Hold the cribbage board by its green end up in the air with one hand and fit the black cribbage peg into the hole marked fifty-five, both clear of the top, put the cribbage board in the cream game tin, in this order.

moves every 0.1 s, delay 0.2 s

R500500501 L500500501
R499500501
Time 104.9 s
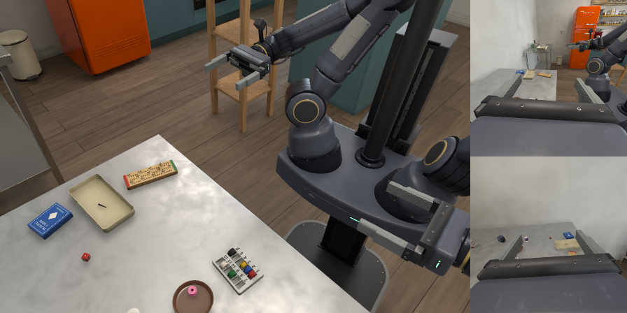C544 R495619445428507431431500572110e596570461 L563616341425507565566510575110e645566354

R496501503500501499500
R492502506500502497500
R486504510499503495500e491496509
R480506513499505494500e487495514
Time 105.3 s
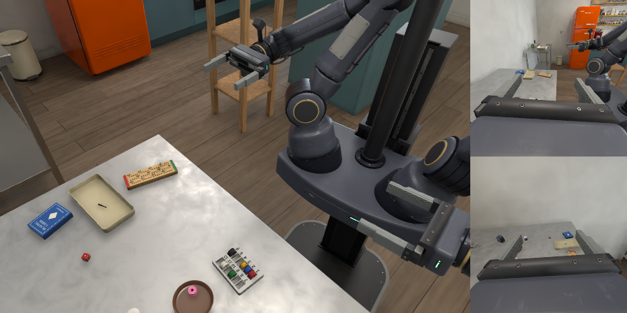C544 R493619446427509432432502573110e594569461 L563616341425507565566510575110e645566354

R475508516499506492500e481493515 L500499501
R470510518499507490500e475491515
R464513520500508489500e470491517
R459516520500510488500e466492517
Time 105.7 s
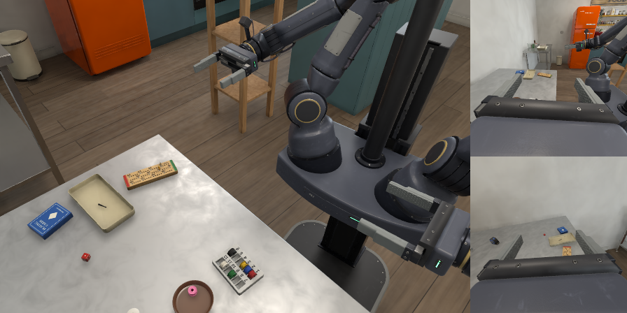C544 R482623453423517438439510579110e586566468 L563616341425507565566510575110e645566354

R456518519500511487500e462492515
R453521517501511486500e457493513
R449523514502512486500e452495511
R448525510502513486500e450497506
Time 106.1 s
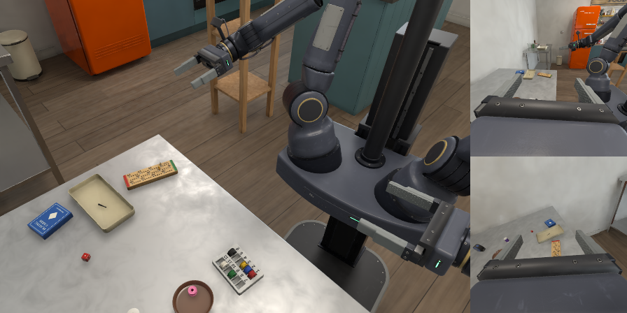C544 R463631460420533450454520587110e569562475 L563616341425507565566510575110e645566354

R447526505502514486500e447498501
R447527498503514487500e445500496
R450526491504514488500e447503489
R451526483504514489500
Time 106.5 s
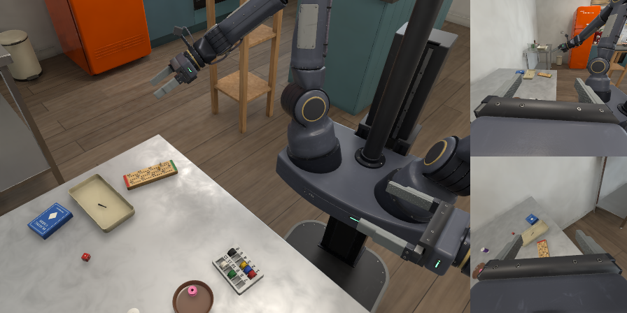C544 R440642462420550467476524594110e546561475 L563616341425507565566510575110e645566354

R455525476504514490500
R461523469505514491500e454509471
R467521463505514493500e458510464
R473518457506513495500e463512459
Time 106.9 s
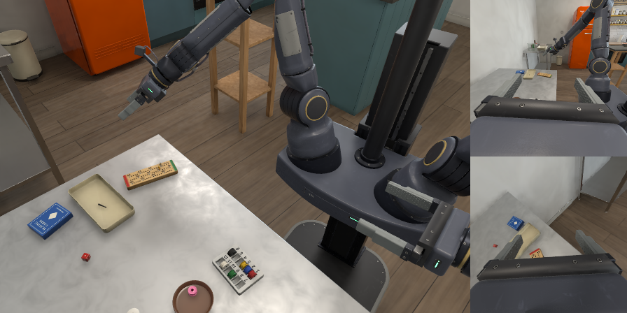C544 R420654452425565486499520598110e523564465 L563616341425507565566509575110e645566354

R481518454506512495500e469514457
R487516453505511496500e476515456
R494515452504511498500
R500515451504510499500
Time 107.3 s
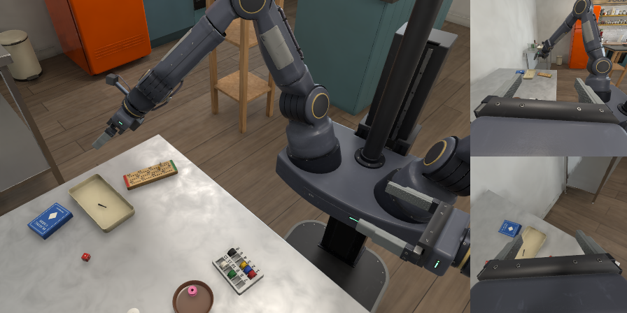C544 R411662432429571505519511598110e510570447 L563616341425507565566509575110e646566354

R504513454504508499500
R508511457504507499500
R511510460504507500500e498514462
R512509467503506500500e501513466
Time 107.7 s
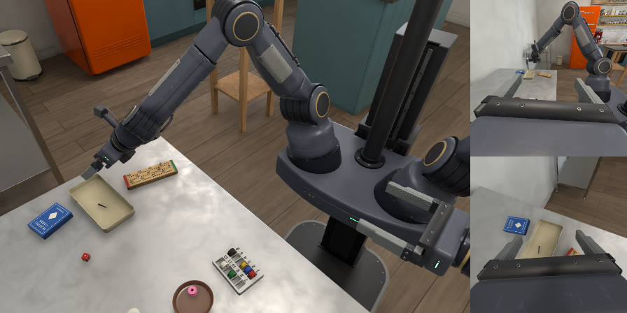C544 R412668412432571519532505595110e505577429 L563616341425507565566509575110e646566354

R512507471503504500500
R511505478502503500500
R509504484501503500500
R506503490501502501500
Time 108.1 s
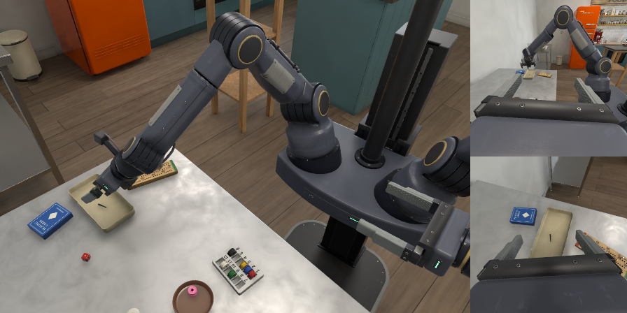C544 R417672398434570528539501592110e506581417 L563616341425507565566509575110e646566354

R504501495
R502499499500500500500
hold
hold
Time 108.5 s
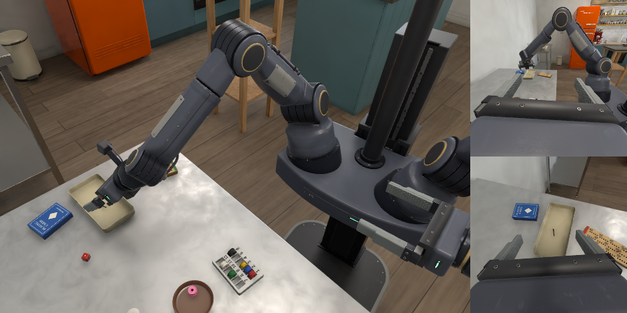C544 R419673396434569529540500592110e507582415 L563616341425507565566509575110e646566354

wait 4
R501499502
hold
hold
hold
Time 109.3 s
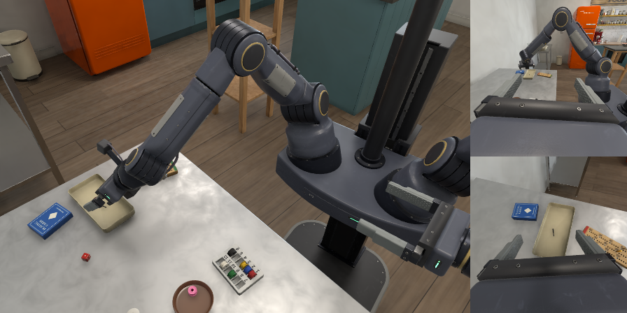C544 R419673396434570529540500591110e507582415 L563616341425507565566509575110e646566354

R500500501500500500460
R500502502500500499460
R499504503499500498460
R498506504499500498500
R498507505499499498500
R498508505498499497460
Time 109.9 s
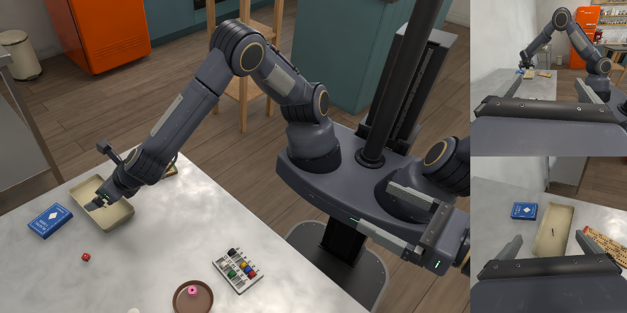C544 R418674397436571529540500591103e505583416 L563616341425507565566509575110e646566354

R498508505498500497460
R497508505499500497460
R498509504499499497463
R498509505499499497500
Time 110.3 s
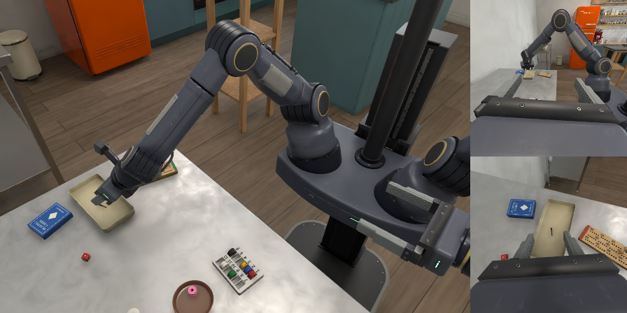C544 R417678399439574527540500592038e502584417 L563616341425507565566509575110e646566354

R498508505499500498500
R498508505498500498500
R496510505498500498500
R494513506499500498500
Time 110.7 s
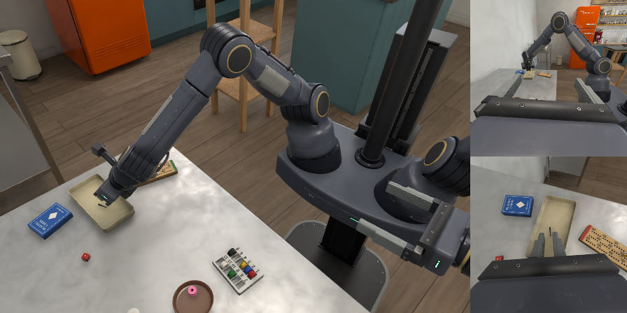C544 R416682400441577525539500592016e500586419 L563616341425507565566509575110e646566354

R493516505
R494517504
R495513503
R497508503
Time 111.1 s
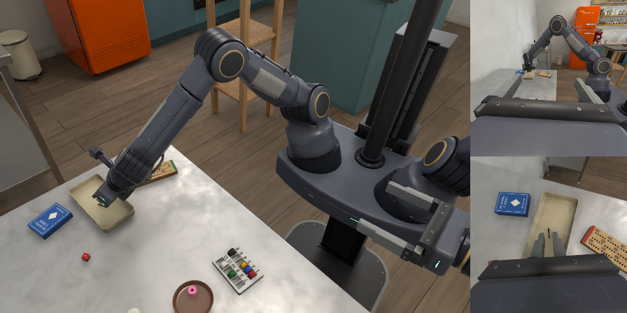C544 R413689402443579524539500592016e496590418 L563616341425507565566509575110e646566354

R499505502
R500502501
hold
R501500500
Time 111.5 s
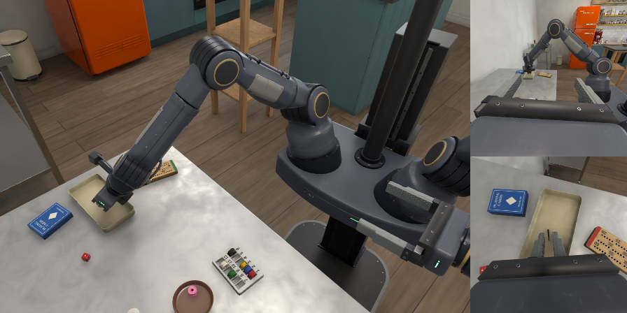C544 R411692403443579524539500592016e494592417 L563616341425507565566509575110e646566354

hold
hold
hold
hold
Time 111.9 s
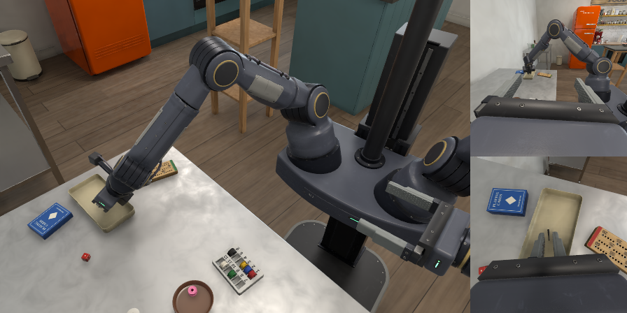C544 R411693403443579524539500592016e494593417 L563616341425507565566509575110e646566354

R501500501
R501501501
R501501501
R501501501
hold
R500501501
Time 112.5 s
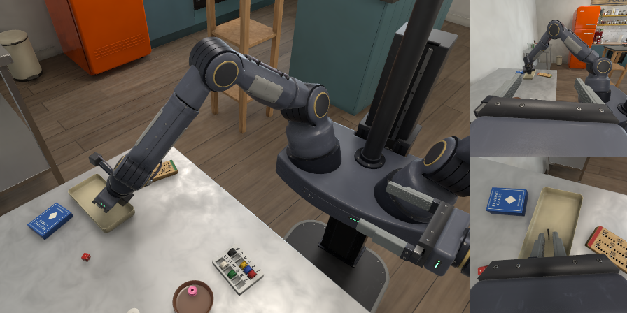C544 R412693403443579524539500592016e494593417 L563616341425507565566509575110e646566354

hold
R501500500
hold
hold
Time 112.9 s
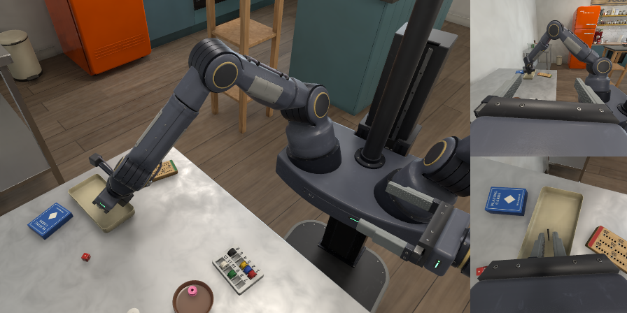C544 R411694403443579524539500592016e494593417 L563616341425507565566509575110e646566354

hold
R500500501
R500501501
R499503502
R498504502500499499500
R498504502
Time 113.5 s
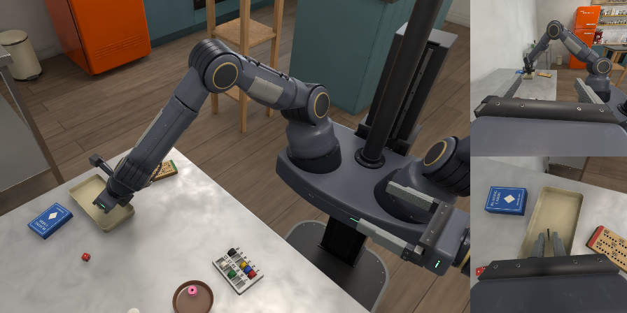C544 R411694403443579524539500592016e494594417 L563616341425507565566509575110e646566354

R498504501
R499503500
R500502501
hold
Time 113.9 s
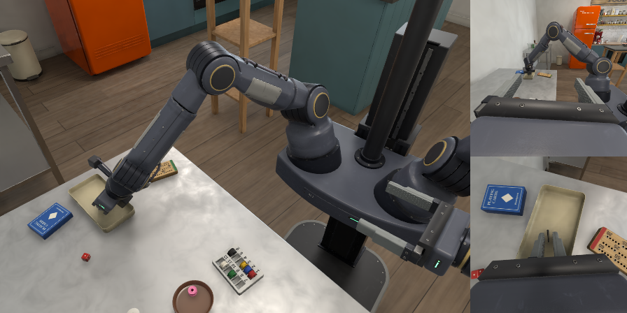C544 R410697403444579524538499592016e492596417 L563616341425507565566509575110e646566354

hold
hold
R501499501500500500484
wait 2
R500499500
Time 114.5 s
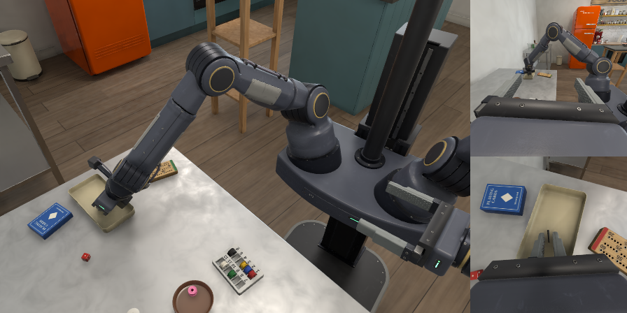C544 R410697404444579524538500592016e492595417 L563616341425507565566509575110e646566354

hold
R501503501
R500501501 L500500501500500500460
R500496501 L498500500500500500460
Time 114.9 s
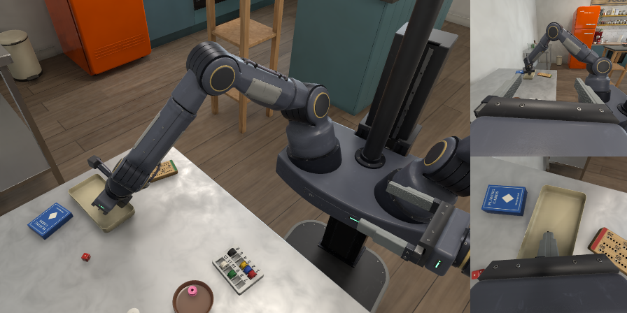C544 R410696403443579524538500592000e492595417 L563616341425507565566510575110e646566354

R501488501 L495501500501501499460
R502477499499499500500e508486506 L492503499
R504470497498497501500 L489504498502502498460
R509472493496493501500 L487505497503502498460
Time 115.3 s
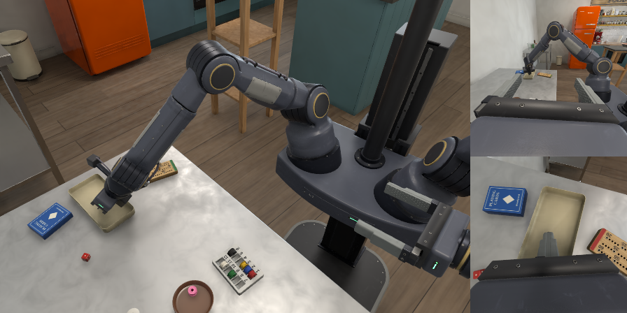C544 R410691403443579523538500593000e494592419 L561617341425507566567508574091e644567352

R513479488495489502500 L485506497503502498460
R517484484493486502500 L485506498503502498460
R520488483492485502500 L486505497503502498467
R521489482491484503500 L485505497502501498500
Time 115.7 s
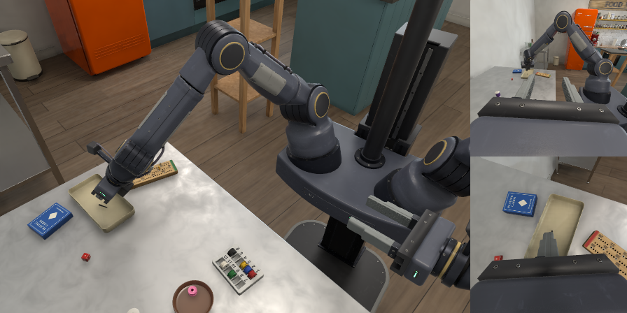C544 R414683399440579511526506596000e500583424 L555620339428506569569503572042e639570346

R521491482492484503500 L486506498502501498500
R519491483493485502500 L487505498503502498500
R517492485493487502500 L488504498502502498500
R517494487493488501500e528496467 L489504498502501498500
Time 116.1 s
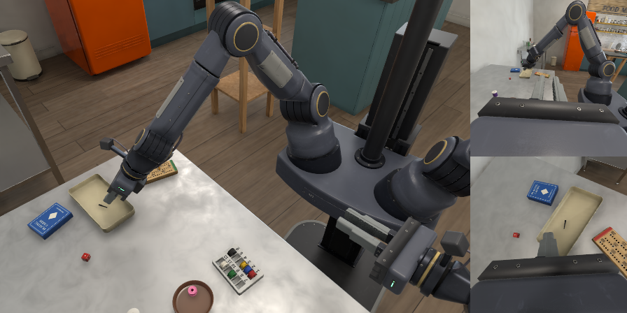C544 R423678391437576486502519598000e507576427 L549622338430506571571498570016e633573341

R520493485493487501500e531500460 L489505497502501498500
R521489483493485503500e524500474 L488506497502501498500
R520488483492484504500e515498489 L486505498503502498500
R522488483491484503500e508496499 L485505498503502498500
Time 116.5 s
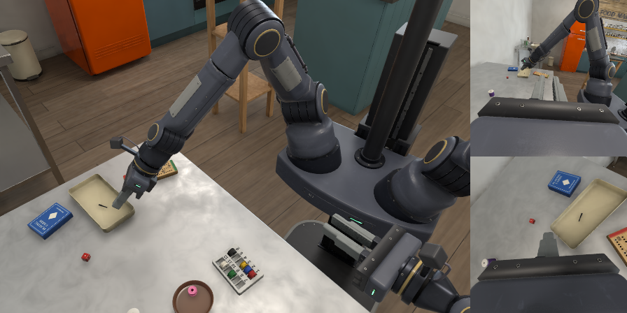C544 R432674383441572464479530593000e519574415 L542625336432506573573493568016e629576337

R523489483492484503500 L484506497503502498500
R523489483492484503500 L485506497502502498500
R523489482491483502500 L485505497502502498500
R523489482491483502500 L485505498503501498500
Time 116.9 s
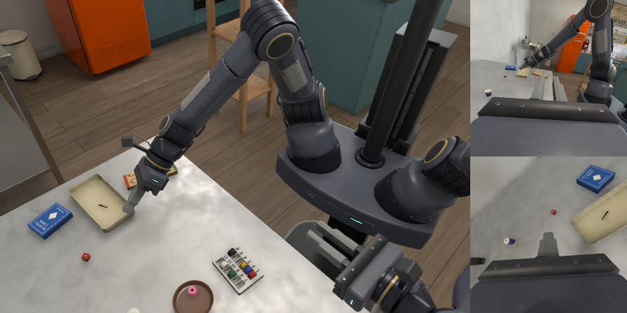C544 R440670376448564444459538583000e522572416 L536627335435504576575488565016e622580333

R524489483492484502500 L485505498503501498500
R524489483492484503500 L486505497503502498500
R524488483491483503500e495502502 L486506497503502498500
R525489484491483502500 L485506497503502497500
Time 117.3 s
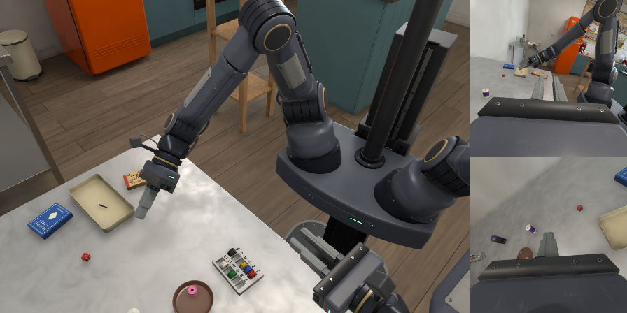C544 R451666368462555425439546564000e520571420 L529630333437503577576483563016e616585329

R525489484492483502500 L485505497503502497500
R525488484492483503500 L485505497502502498500
R526488484492483503500 L485506497502501498500
R525488485491484502500 L485506497503501498500
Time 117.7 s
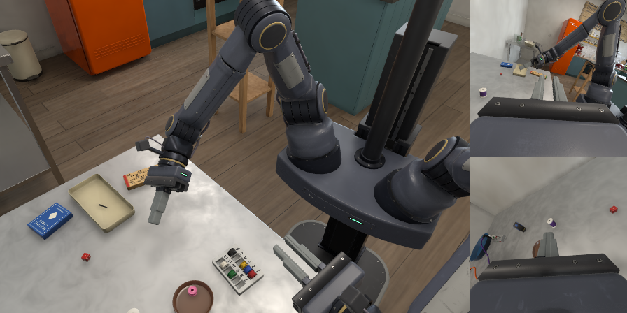C544 R461661361481543412423550541000e517572421 L523632331440502580577477559016e609591326

R525488485491484502500e493507493 L485505497503502498500
R526489485492483503500e494507491 L485505497503502498500
R526488485492483503500e494507492 L486505497503502498500
R526488486491483503500e493508492 L486506498503502498500
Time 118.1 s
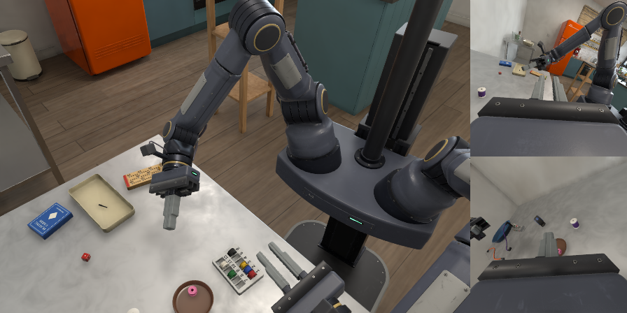C544 R472656354502531405415550515000e515574420 L516635330442501582578472556016e603597324

R525488486491484502500 L485505498503502498500
R526488486491483502500 L485505497503501498500
R525489487492484503500 L486505497502501498500
R526489487492484503500 L485505499502502498500
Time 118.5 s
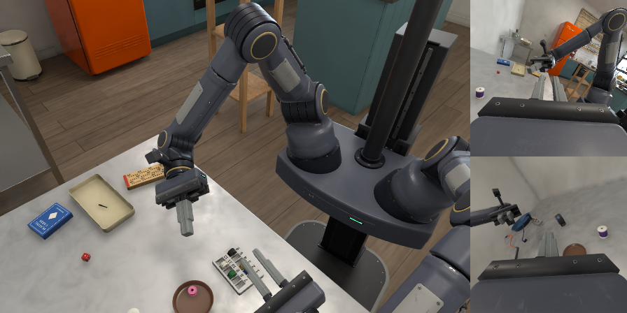C544 R483651348525519405413547486000e512577417 L509638328445499583579467552016e596605323

R525489488492484502500 L485503504502502498500
R521490490493486502500 L487502510
R517492493494489502500e499508489 L488500516501500500500
R511495496496493501500 L490500517
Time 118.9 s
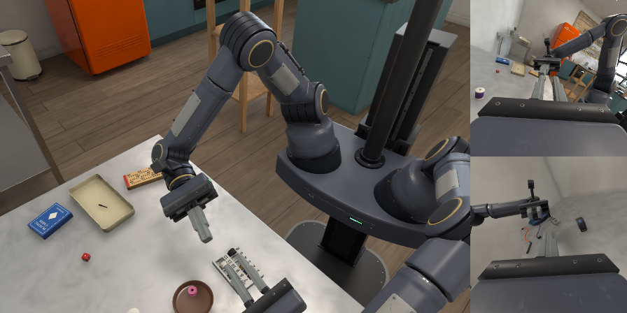C544 R493647342547510412418540461000e511580414 L502640328447498585579463549016e590610323

L492499514
L496499509
R501499501 L499499505
hold
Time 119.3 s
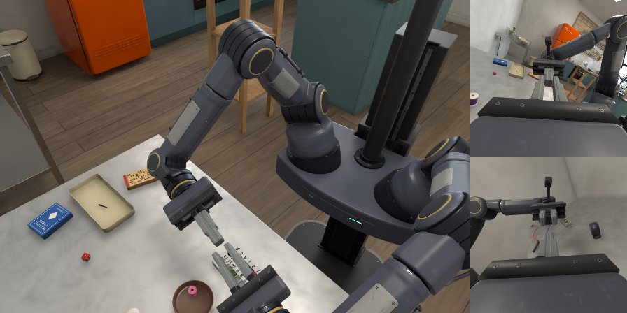C544 R497645340554506416421537452000e511581412 L497640335447497585579463548016e588610325

hold
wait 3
L502498501
hold
hold
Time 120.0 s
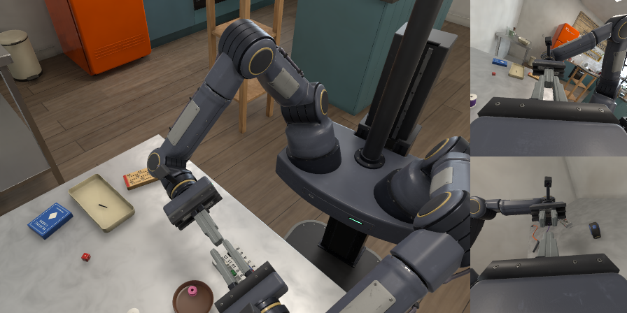C544 R497645340554506416421538452000e511581412 L497640335447497585579463548016e588609325

R500499501500500500516
R497499506
R492499513500502500500
R486500518502505500500
R481503520504509499500
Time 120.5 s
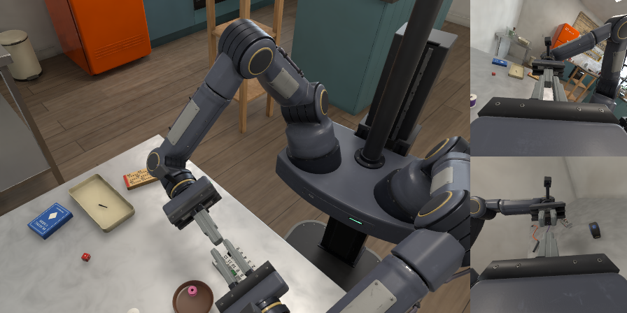C544 R496645342554506416421538452000e510581413 L497640335447497585579463548016e589609325

R479505517506513499500
R479507514507516499500e505492508
R480508512507517498500e507492506
R480509511508518498500e507492507
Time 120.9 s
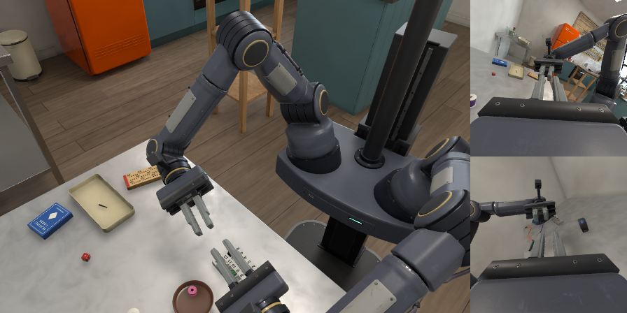C544 R487647349540512409415541468016e510578418 L497640335447497585579463548016e589609325

R479508511508518499500e508491507
R480508512508517499500
R480508513508517498500
R480508513507517498500
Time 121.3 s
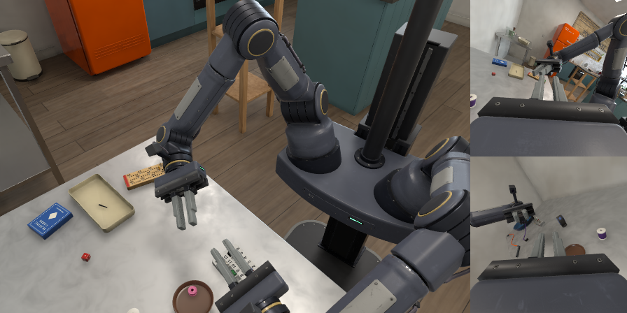C544 R478651354515522404411546497016e514574421 L497640335447497585579463548016e588609325

R480508513507518499500
R480509514508518499500
R480509514508517498500e511495500
R480508514508517498500
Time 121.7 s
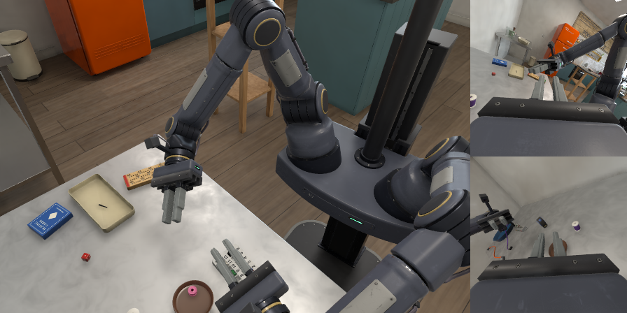C544 R468655360490533406415547525016e518570425 L497640335447497585579463548016e588609325

R480508514508518499500
R480508515507518499500
R480509516508518498500
R481508515508517498500
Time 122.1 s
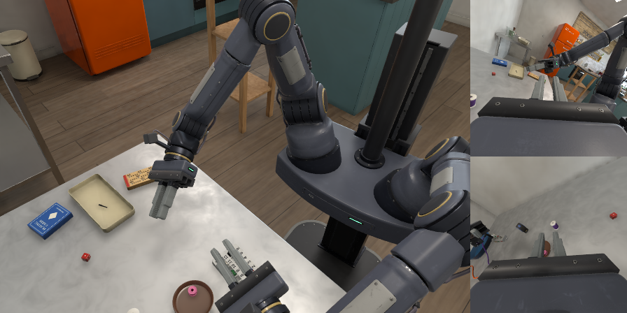C544 R457660367465545418429544555016e522569425 L497640335447497585579463548016e588609325

R481507515508518499500
R481508516508518499500e511503482
R481508516507517499500
R481508516507517499500
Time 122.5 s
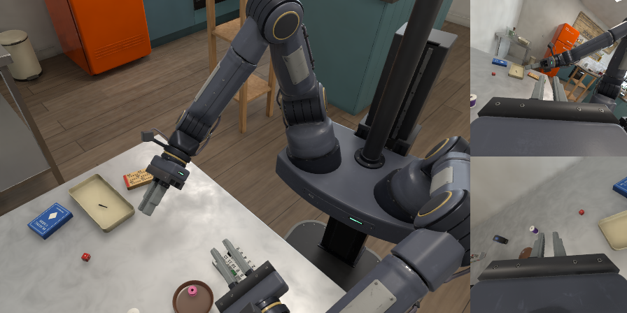C544 R449664373446555436448537577016e526568421 L497640335447497585579463548016e588609325

R482508516508518498500
R482507517508518498500
R482507517508518499500
R482507517508518499500
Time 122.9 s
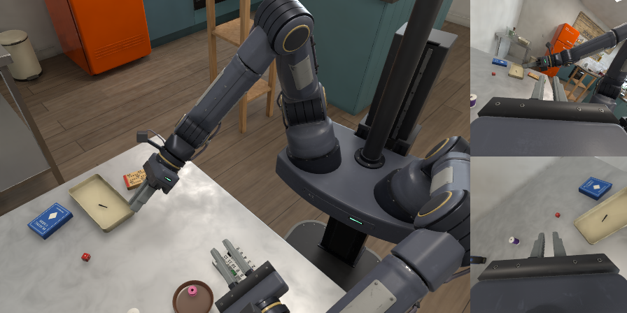C544 R441667379435562456468530590016e529571413 L497640335447497585579463548016e588609325

R483508517508518498500
R483508518507518498500
R483507518508518499500
R484507518508518499500e488513489
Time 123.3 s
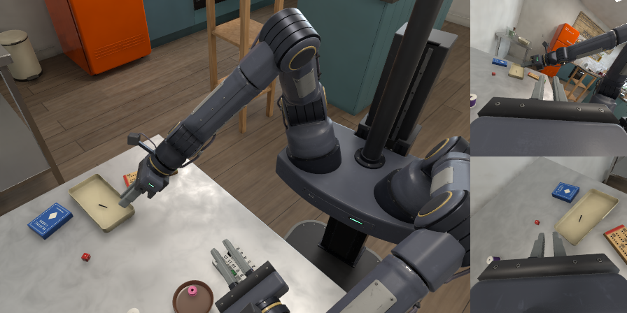C544 R433671386429568482493520598016e530577404 L497640335447497585579463548016e588609325

R484507518508518498500e481511496
R483506518507517499500e480513496
R484510516507516499500
R485513515506513499500
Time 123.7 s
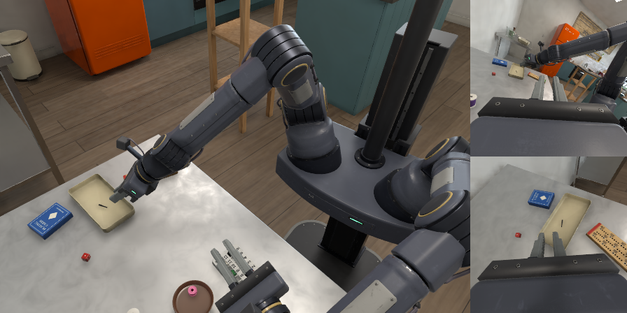C544 R425674394429570509521508598016e523582400 L497640335447497585579463548016e589609325

R485521512504509499500e475521495
R486526510502505499500
R489522507
R494515504
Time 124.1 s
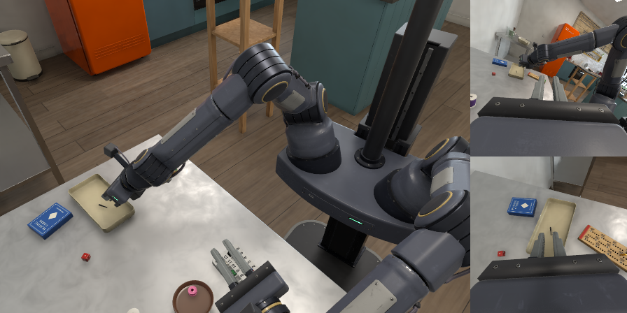C544 R418682400433570527537500593016e514591398 L497640335447497585579463548016e589609325

R498507501
hold
R501499500
hold
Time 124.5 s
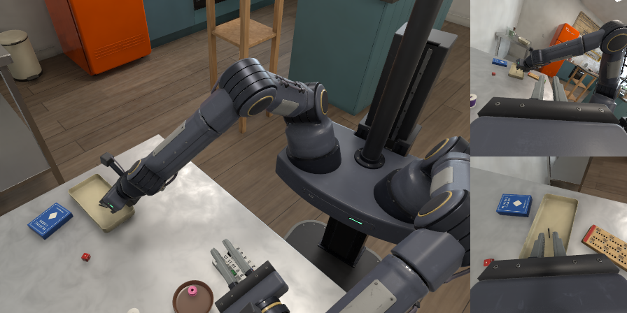C544 R415688401434570527538500593016e511594397 L497640335447497585579463548016e589609325

R501500501
R499503502
R496507503500499501500
R493513504500498501500
R491516505500498500500
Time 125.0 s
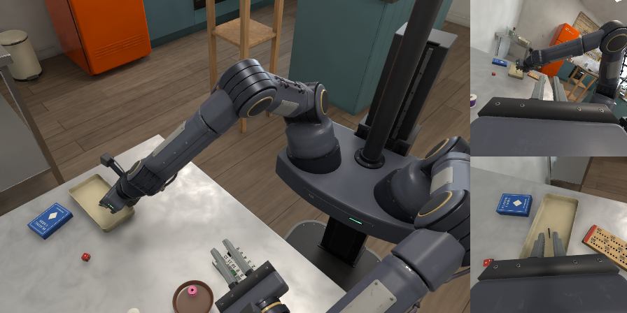C544 R414690401433569527537500593016e510596396 L497640335447497585579463548016e589609325

R493514504500498500500
R496509503
R498505501
R500502501
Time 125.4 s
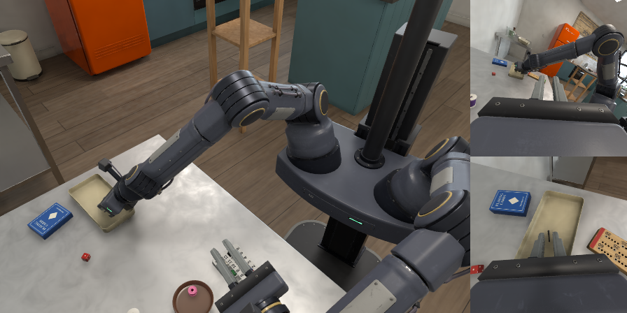C544 R411696403433569525535500594016e507601394 L497640335447497585579463548016e589609325

hold
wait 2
R501501501500500500484
hold
hold
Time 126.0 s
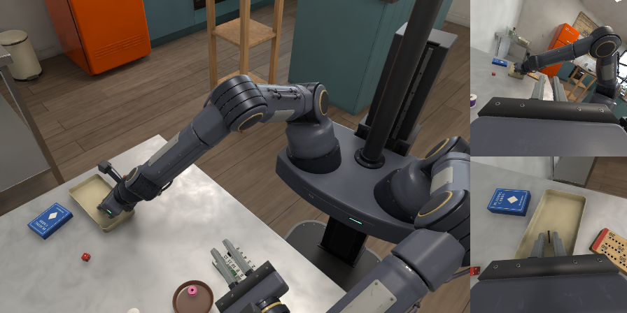C544 R410697403432569525535500594016e507602394 L497640335447497585579463548016e589609325

hold
hold
hold
hold
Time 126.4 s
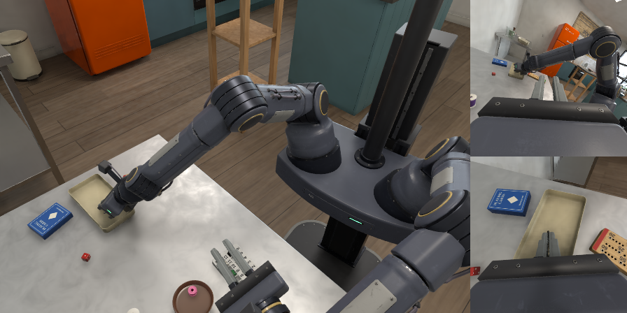C544 R410697403432569525535500594002e507602394 L497640335447497585579463548016e589609325

hold
R501499501
R501496501
R501487501
R502477500499499500500
R505473497498497501500
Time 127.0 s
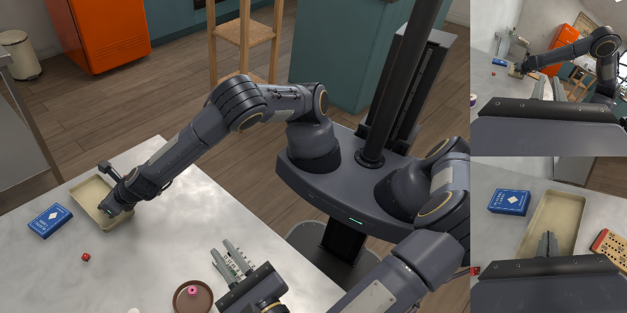C544 R410696403432569525535500594002e507600395 L497640335447497585579463548016e589609325

R508472494497494501500
R513479490496490501500
R517486486493487502500
R520490484492485503500
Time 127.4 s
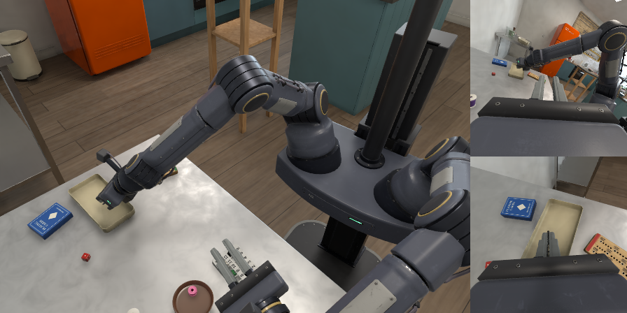C544 R413684400430569515526505597002e512590400 L497640335447497585579463548016e589609325

R521491483492484503500
R521492483492484502500e523502484
R521492483491484502500e518502488
R522492483491484503500e514502491
